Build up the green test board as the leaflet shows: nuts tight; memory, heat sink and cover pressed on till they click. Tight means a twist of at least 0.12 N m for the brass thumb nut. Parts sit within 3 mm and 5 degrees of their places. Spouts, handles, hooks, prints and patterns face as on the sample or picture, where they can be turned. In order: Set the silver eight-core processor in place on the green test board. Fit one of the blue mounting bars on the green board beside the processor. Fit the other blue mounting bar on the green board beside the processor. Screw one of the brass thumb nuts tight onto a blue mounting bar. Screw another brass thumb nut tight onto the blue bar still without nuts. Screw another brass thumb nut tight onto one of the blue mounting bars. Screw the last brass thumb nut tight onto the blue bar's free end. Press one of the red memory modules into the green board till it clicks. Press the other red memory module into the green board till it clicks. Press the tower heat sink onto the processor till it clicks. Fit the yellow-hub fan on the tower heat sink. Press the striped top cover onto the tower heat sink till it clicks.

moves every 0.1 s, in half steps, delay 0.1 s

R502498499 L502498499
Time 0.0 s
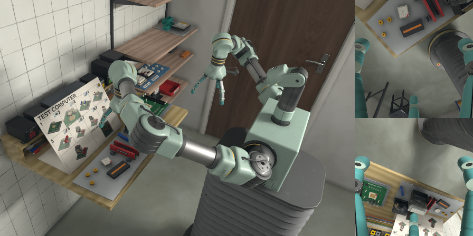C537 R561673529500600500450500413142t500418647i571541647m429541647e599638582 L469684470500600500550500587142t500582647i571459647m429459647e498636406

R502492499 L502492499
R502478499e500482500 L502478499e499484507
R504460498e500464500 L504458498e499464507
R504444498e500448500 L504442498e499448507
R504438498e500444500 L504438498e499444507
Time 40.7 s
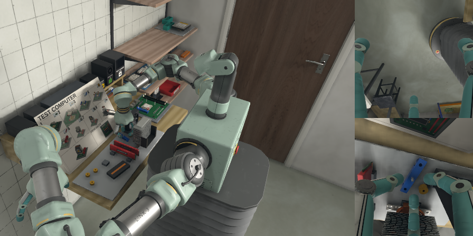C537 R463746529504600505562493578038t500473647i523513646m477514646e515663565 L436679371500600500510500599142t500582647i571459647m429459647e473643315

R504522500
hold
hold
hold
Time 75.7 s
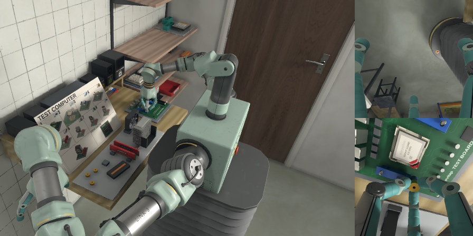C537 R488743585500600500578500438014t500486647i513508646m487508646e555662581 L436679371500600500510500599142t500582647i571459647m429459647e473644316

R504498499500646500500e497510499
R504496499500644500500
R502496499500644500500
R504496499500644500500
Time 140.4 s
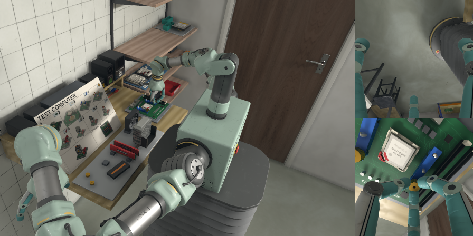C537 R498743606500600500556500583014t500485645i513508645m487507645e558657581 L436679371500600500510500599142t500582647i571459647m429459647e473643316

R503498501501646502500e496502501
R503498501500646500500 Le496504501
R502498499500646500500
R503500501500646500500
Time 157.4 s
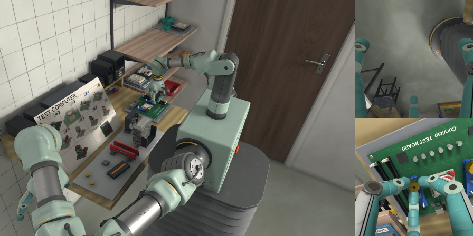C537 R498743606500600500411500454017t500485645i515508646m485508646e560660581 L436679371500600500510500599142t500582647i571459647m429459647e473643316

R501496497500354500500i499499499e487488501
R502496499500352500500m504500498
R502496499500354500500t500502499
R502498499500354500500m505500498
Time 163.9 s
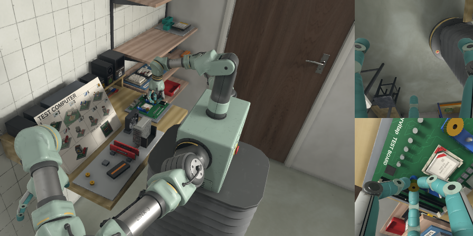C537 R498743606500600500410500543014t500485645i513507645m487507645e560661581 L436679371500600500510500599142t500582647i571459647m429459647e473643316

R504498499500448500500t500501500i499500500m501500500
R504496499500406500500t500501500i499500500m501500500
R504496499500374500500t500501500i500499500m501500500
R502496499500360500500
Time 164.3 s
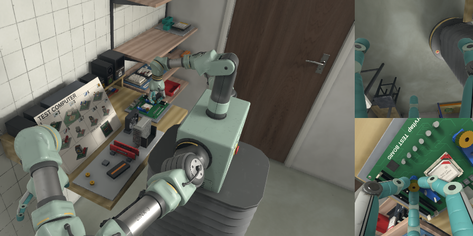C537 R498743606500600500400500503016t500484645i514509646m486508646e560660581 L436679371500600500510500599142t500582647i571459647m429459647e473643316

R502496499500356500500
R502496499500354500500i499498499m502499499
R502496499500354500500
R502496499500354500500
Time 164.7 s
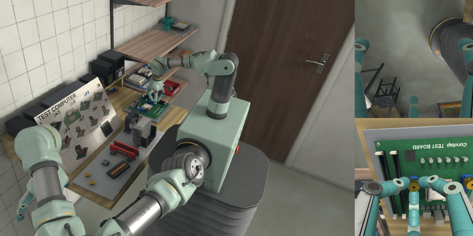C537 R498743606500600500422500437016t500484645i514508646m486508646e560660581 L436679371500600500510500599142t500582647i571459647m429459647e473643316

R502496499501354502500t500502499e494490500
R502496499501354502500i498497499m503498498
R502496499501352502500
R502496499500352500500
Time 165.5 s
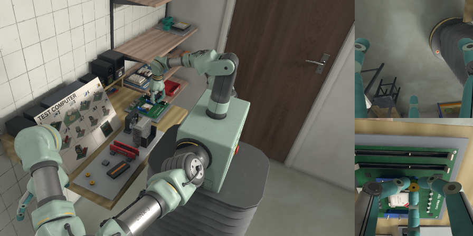C537 R498743606500600500568500427016t500484645i514508645m486508645e559658581 L436679371500600500510500599142t500582647i571459647m429459647e473643316

R502496499501354502500
R501496497501354502500t500503499i498497499
R501496497502354499500
R502496499502352499500t500503498m505498498
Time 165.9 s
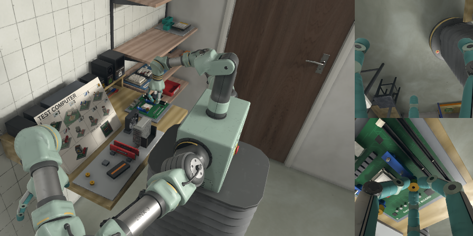C537 R498743606500600500599500510015t500484645i514507645m487507645e559657581 L436679371500600500510500599142t500582647i571459647m429459647e473643316

R502496499500352500500
R502496499500352500500t500504498i497497498
R502496499500354500500m505498498
R501498497500354500500
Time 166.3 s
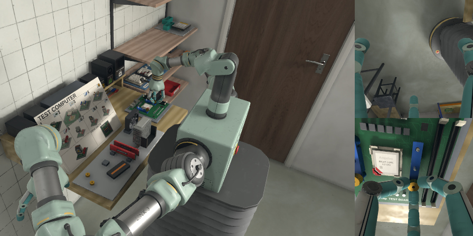C537 R498743607500600500559500580015t500484645i514507645m487507645e558656581 L436679371500600500510500599142t500582647i571459647m429459647e473643316

R501498497500354500500
R501500497500354500500e489492498 Le497496503
R502500499500354500500t500504498
R502500499500360500500i496497498
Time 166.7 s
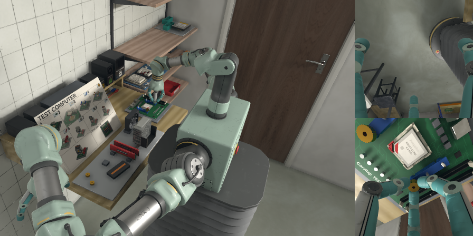C537 R498743606500600500492500600015t500485645i514507645m487508645e558656581 L436679371500600500510500599142t500582647i571459647m429459647e473643316

R502500499500398500500
hold
R502500499500478500500t500504499
hold
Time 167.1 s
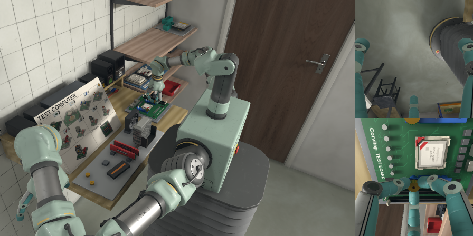C537 R498743606500600500441500581015t500485644i514507645m487508645e557655581 L436679371500600500510500599142t500582647i571459647m429459647e473643316

hold
Ri496497498m505497497
R502500499500502500500t500501500i498499500m503498499
R504500499500506500500t500503499i495498498m506496497
R504498499500532500500t500506498i491495496m509495496
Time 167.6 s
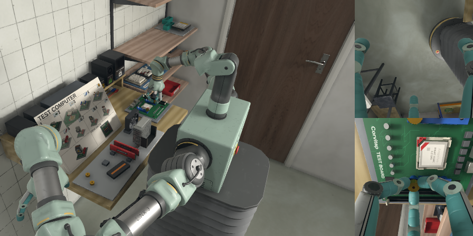C537 R498743606500600500441500581015t500485645i514508645m487508645e557655581 L436679371500600500510500599142t500582647i571459647m429459647e473643316

R504500499500574500500
R504500499500612500500i492495496
R502500499500636500500
R502500499500644500500m507494496
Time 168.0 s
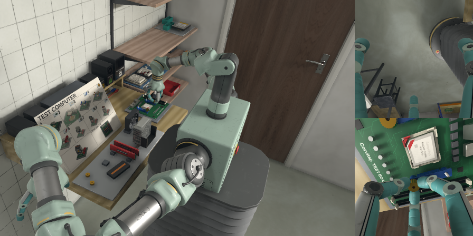C537 R498743606500600500487500599014t500485645i513507645m488508645e558655581 L436679371500600500510500599142t500582647i571459647m429459647e473643316

R502500499500648500500m507493496
R502500499500648500500e496504501
R502500499500648500500
R502500499500648500500
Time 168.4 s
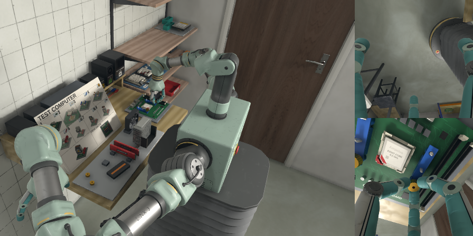C537 R498743606500600500556500583014t500485645i513507645m488508645e558656581 L436679371500600500510500599142t500582647i571459647m429459647e473643316

R502500499500648500500
R502500499500648500500
R502500499500648500500e498502501
R502500499500648500500
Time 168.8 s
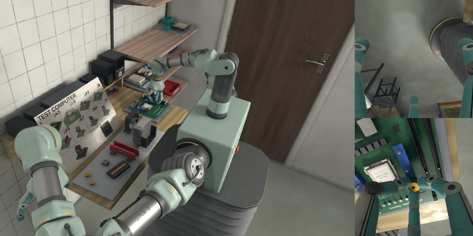C537 R498743606500600500599500516014t500485645i513507645m488508645e558657581 L436679371500600500510500599142t500582647i571459647m429459647e473643316

R502500499500648500500
R502500499500648500500
R502500499500648500500
R502500499500648500500
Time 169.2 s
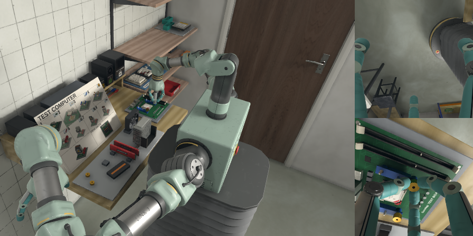C537 R498743606500600500572500431014t500485645i513507645m488508645e559658581 L436679371500600500510500599142t500582647i571459647m429459647e473643316

R502500499500648500500
R503500501500648500500
R503500501500648500500e494502500
R503500501500648500500
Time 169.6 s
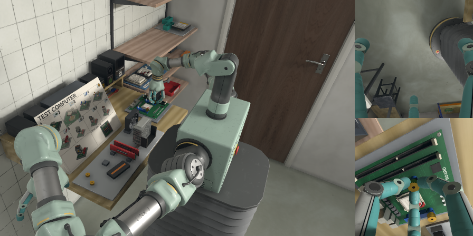C537 R498743606499600500499500400014t500485645i513507645m488508645e560659581 L436679371500600500510500599142t500582647i571459647m429459647e473643316

R502500499500648500500
R502500499500648500500
R504500499500648500500
R504500500500648500500
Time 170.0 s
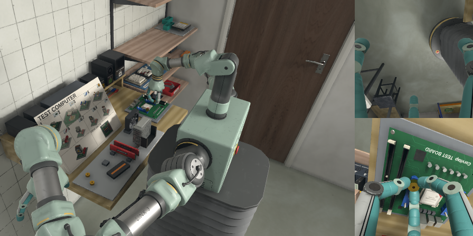C537 R498743606499600500433500426014t500485645i513507645m488508645e560659581 L436679371500600500510500599142t500582647i571459647m429459647e473643316

R504500499500648500500
R504500499500646500500
R504500499498646501500
R504500499498622501500t500506497m507493496e494504500
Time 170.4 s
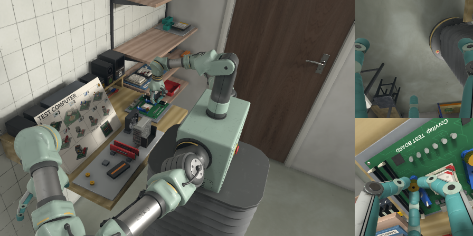C537 R498743606500600501400500509014t500485645i513507645m488508646e560661581 L436679371500600500510500599142t500582647i571459647m429459647e473643316

R504500499498580501500
hold
hold
hold
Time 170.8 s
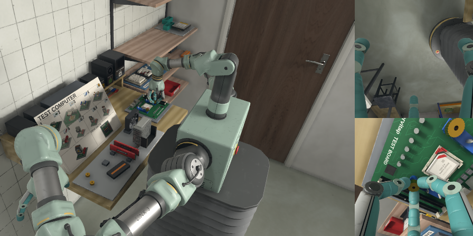C537 R498743606500600500409500542014t500485645i513507645m488508646e560661581 L436679371500600500510500599142t500582647i571459647m429459647e473643316

hold
R504500499500496500500t500504498i495496498m505494497
R504498499500486500500t500501499i498499499m502498499
R504498499500448500500t500499500i501500500m499500500
R504496499500406500500
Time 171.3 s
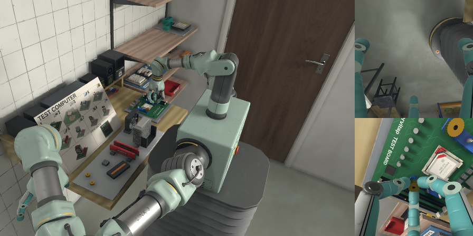C537 R498743606499600500408499539015t500485645i514508645m487508646e560661581 L436679371500600500510500599142t500582647i571459647m429459647e473643316

R502496499500374500500
R502496499500360500500
R502496499502356499500
R502496499502354499500i499499500m502501500
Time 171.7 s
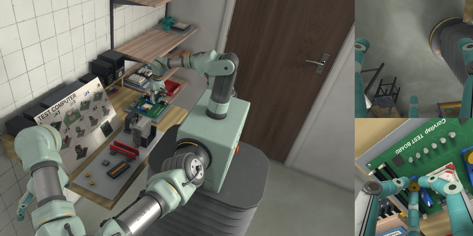C537 R498743606500600500401500483017t500484645i515508646m485507646e560660581 L436679371500600500510500599142t500582647i571459647m429459647e473643316

R501496497500354500500i499499499e489490500
R501496497500354500500t500501500m503501499
R501496497500354500500i499499499
R501496497500352500500i499499499m504502499
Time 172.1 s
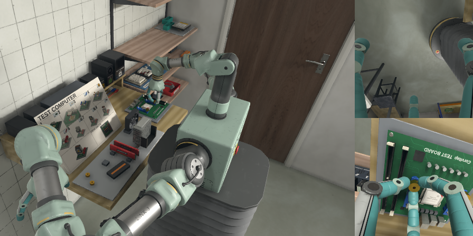C537 R498743607500600500454500411017t500484645i514508645m485507646e560659581 L436679371500600500510500599142t500582647i571459647m429459647e473643316

R501496497500352500500
R502496499500354500500
R504496499500354500500i498499500m504501499
R504496499500354500500
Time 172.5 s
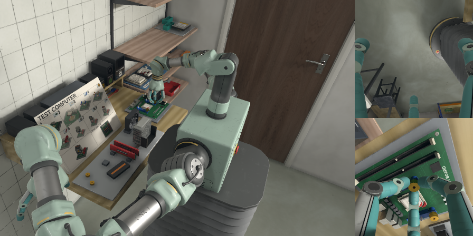C537 R498743607500600500524500403016t500484645i514508645m486508646e559658581 L436679371500600500510500599142t500582647i571459647m429459647e473643316

R503496497500354500500e492490501
R504498499500354500500
R502498499500352500500t500502499m504501498
R502498499500352500500i498499499m504501498
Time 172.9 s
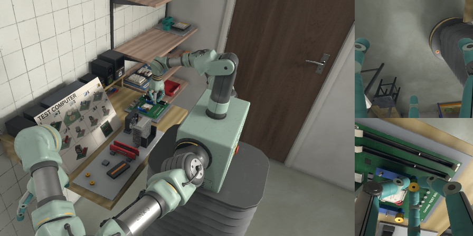C537 R498743606500600500592500461016t500484646i514507646m486509646e559657581 L436679371500600500510500599142t500582647i571459647m429459647e473643316

R502496499500354500500m504500498
R502496499500354500500
R502496499500354500500t500502499
R502498499500354500500
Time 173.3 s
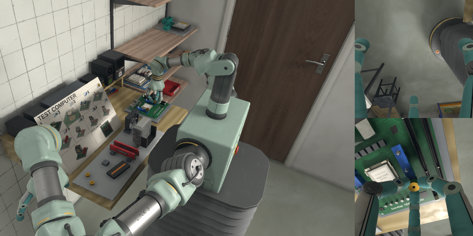C537 R498743606500600500591500541016t500484645i514507645m487509646e558656581 L436679371500600500510500599142t500582647i571459647m429459647e473643316

R502498499500354500500m504499499e491492499
R502498499500354500500i498500498
R502498499500352500500t500502499
R504500499498352501500
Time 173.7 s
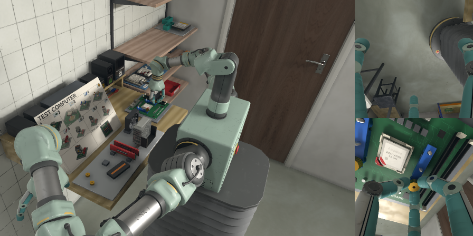C537 R498743606500600500532500595016t500484645i514508645m487509646e558655581 L436679371500600500510500599142t500582647i571459647m429459647e473642315

R502500499498352501500t500503499i498499499
R502500499500362500500m504498498
R502500499500400500500
R502500499500444500500t500502499
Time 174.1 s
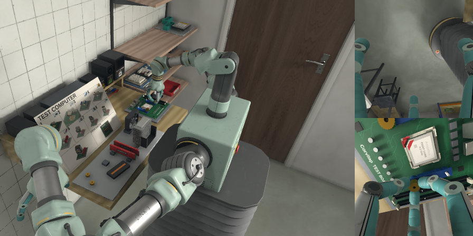C537 R498743606500600500455500589015t500485645i514508645m487509646e558655581 L436679371500600500510500599142t500582647i571459647m429459647e473642315

hold
hold
R502500499500498500500i497498500m503498499
hold
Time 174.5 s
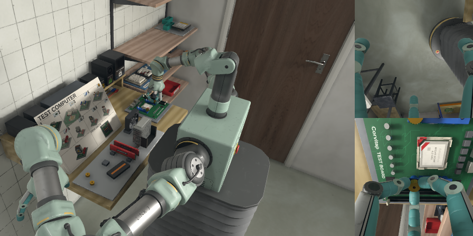C537 R498743606500600500441500581015t500485645i514508645m487509645e558655581 L436679371500600500510500599142t500582647i571459647m429459647e473642315

hold
R502500499500504500500t500500501i499499500m503498499
R502500499500514500500t500503499i496497498m506496497
R502500499500552500500t500506498i492496496m510494495
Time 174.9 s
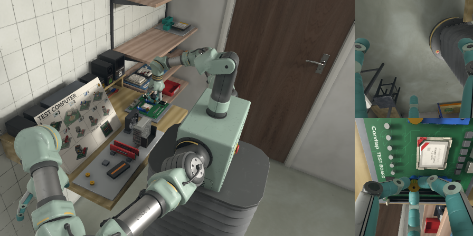C537 R498743606500600500442500581015t500484646i514508645m487508646e557655581 L436679371500600500510500599142t500582647i571459647m429459647e473642315

R502500499500594500500t500506497
R502498499500628500500e496500500 Le499498503
R502498499500642500500
R502498499500648500500m508495496
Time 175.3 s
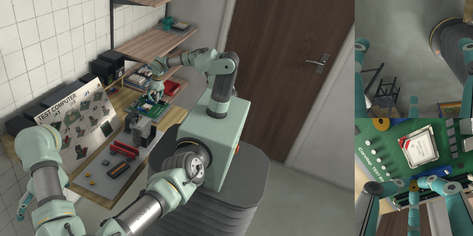C537 R498743606500600500497500600014t500485645i513507645m488508645e558655581 L436679371500600500510500599142t500582647i571459647m429459647e473642315

R502498499500648500500
R502498499500648500500
R502498499500646500500
R502500499500646500500
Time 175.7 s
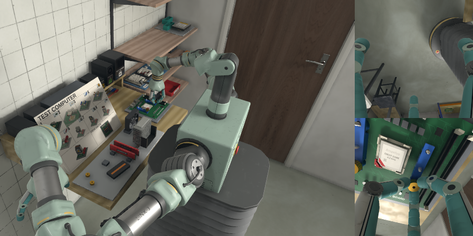C537 R498743606500600500572500570014t500485645i513507645m488508645e558656581 L436679371500600500510500599142t500582647i571459647m429459647e473642316

R502500499500646500500e496502501
R502498499502648499500
R502498499502648499500
R502498499500646500500
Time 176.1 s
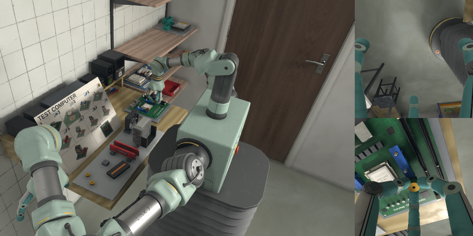C537 R498743606500600500600500495014t500485645i513507645m488508645e558657581 L436679371500600500510500599142t500582647i571459647m429459647e473642315

R503500501500646500500
R503500501500646500500
R502498499500648500500
R502498499500648500500
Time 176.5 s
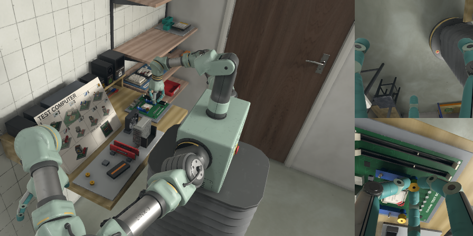C537 R498743606500600500564500423014t500485645i513507645m487508646e559658581 L436679371500600500510500599142t500582647i571459647m429459647e473642315

R502500499500646500500e494502500
R502500499500646500500
R504498499500646500500
R504498499500646500500
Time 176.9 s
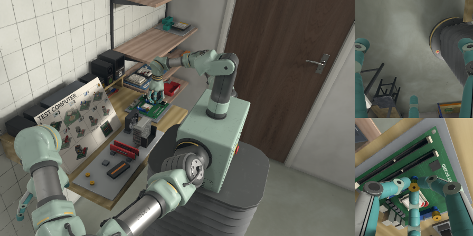C537 R498743606500600500498500400014t500485645i513507645m488508646e559658581 L436679371500600500510500599142t500582647i571459647m429459647e473642315

R504498499500646500500
R504500499500648500500
R504500499500648500500
R504498499500648500500
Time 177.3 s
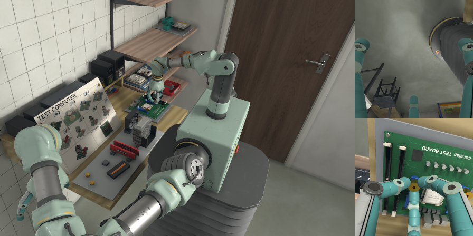C537 R498743607500600500425500434014t500485645i513507645m487508646e560659581 L436679371500600500510500599142t500582647i571459647m429459647e473642315

R502498499500646500500
R502498499500646500500e496506500
R502498499500638500500
R502498499500602500500
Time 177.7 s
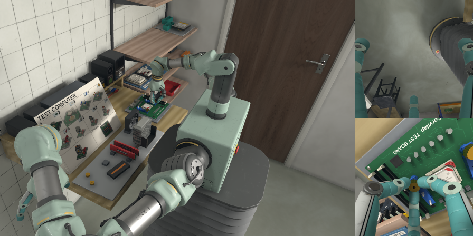C537 R498744607500600500400500510014t500485645i513507645m488508646e560661581 L436679371500600500510500599142t500582647i571459647m429459647e473642315

hold
hold
hold
hold
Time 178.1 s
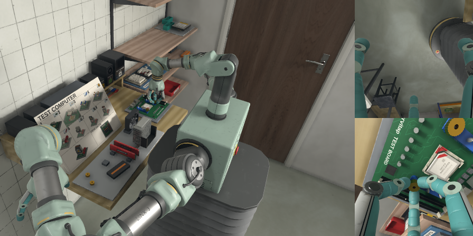C537 R498743607500600500410500543014t500485645i513507645m488508646e560661581 L436679371500600500510500599142t500582647i571459647m429459647e473643316

hold
R501498497500496500500t500503499i496498498m504497498
R501498497500486500500t500501500i499500500m501500500
R501498497500448500500t500499500i501500500m499500500
R502496499500408500500i500500499
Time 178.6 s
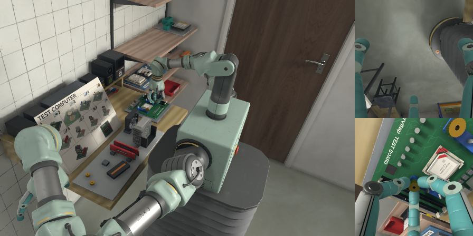C537 R498743606500600500406500535016t500484645i514508645m486508646e560661581 L436679371500600500510500599142t500582647i571459647m429459647e473643316

R502496499500376500500i500499500m501500500
R502494499500360500500t500501500e489486500
R504496499500356500500 Le494502502
R503496497500354500500m502500499
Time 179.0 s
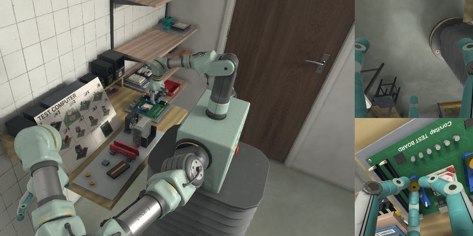C537 R498743607500600500404500473017t500484645i514509646m486508646e560661581 L436679371500600500510500599142t500582647i571459647m429459647e473643316

R504498499500354500500i499498499
R501496497500354500500
R502496499500354500500t500501499i499499499m503500499
R501496497500352500500
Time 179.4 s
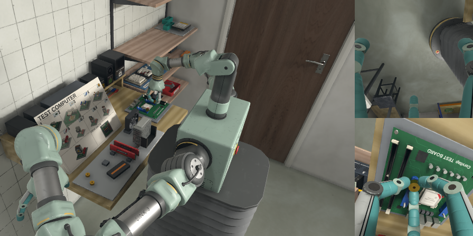C537 R498743607500600500454500411016t500484646i514508645m486508646e560659582 L436679371500600500510500599142t500582647i571459647m429459647e473643316

R501496497500352500500e487490501
R501496497500352500500m504500498
R502496499500354500500
R502498499500354500500
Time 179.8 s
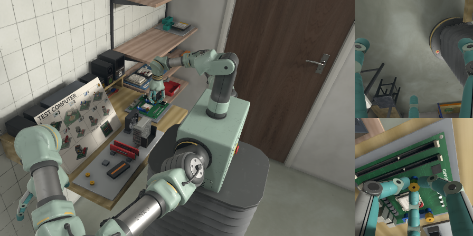C537 R498743606500600500534500406016t500484645i514507645m486508646e559658581 L436679371500600500510500599142t500582647i571459647m429459647e473643316

R502496499500354500500i498500500m504500499
R502496499500354500500
R504496499500354500500
R504496499500354500500
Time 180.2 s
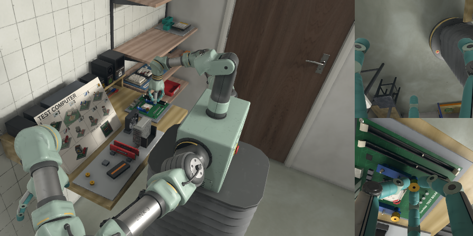C537 R498743607500600500595500470016t500484645i514508646m486508646e559657581 L436679371500600500510500599142t500582647i571459647m429459647e473643316

R504498499500354500500i498500499
R502498499500354500500t500502499m505500498e494492500
R502498499500352500500
R502496499500352500500
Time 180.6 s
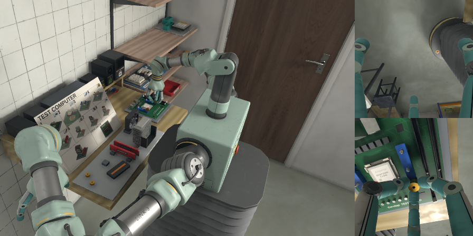C537 R498743606500600500592500540016t500484645i514508645m487508646e558657581 L436679371500600500510500599142t500582647i571459647m429459647e473643316

R502496499500352500500
R502496499500354500500i498500499
R502498499500354500500
R502500499500354500500t500502499m504499498
